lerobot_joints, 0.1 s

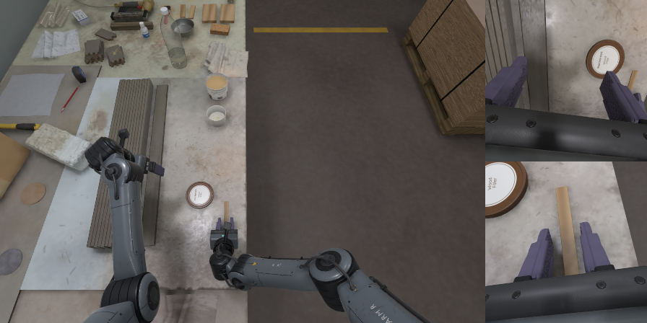R joints 35 -3 -120 54 24 -61 -81, 415 66 18, 76 2 -65, 3 -100 0, 36. L joints 19 -3 14 85 32 -94 131, 548 326 206, 19 -13 -97, -8 -99 12, 94. Torso joints 637. Base. Head 0 64. Camera 222 0 949, 44 0 -90, 0 -100 0
{"right_j1.pos": 35.2, "right_j2.pos": -3.4, "right_j3.pos": -120.4, "right_j4.pos": 54.2, "right_j5.pos": 23.7, "right_j6.pos": -61.3, "right_j7.pos": -81.3, "right_grip.pos": 38, "left_j1.pos": 18.9, "left_j2.pos": -3.4, "left_j3.pos": 14.1, "left_j4.pos": 85.0, "left_j5.pos": 31.9, "left_j6.pos": -94.1, "left_j7.pos": 131.2, "left_grip.pos": 100, "t1.pos": 637.1, "forward.pos": 0.0, "left.pos": 0.0, "turn_left.pos": 0.0, "pan.pos": 0.0, "tilt.pos": 64.0}

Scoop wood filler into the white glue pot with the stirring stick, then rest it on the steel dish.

{"right_j1.pos": 35.2, "right_j2.pos": -3.3, "right_j3.pos": -120.3, "right_j4.pos": 54.2, "right_j5.pos": 23.6, "right_j6.pos": -61.3, "right_j7.pos": -81.3, "right_grip.pos": 0, "left_j1.pos": 18.9, "left_j2.pos": -3.4, "left_j3.pos": 14.1, "left_j4.pos": 85.1, "left_j5.pos": 31.9, "left_j6.pos": -94.2, "left_j7.pos": 131.2, "left_grip.pos": 100, "t1.pos": 637.3, "forward.pos": 0.0, "left.pos": 0.0, "turn_left.pos": 0.0, "pan.pos": 0.1, "tilt.pos": 63.9}
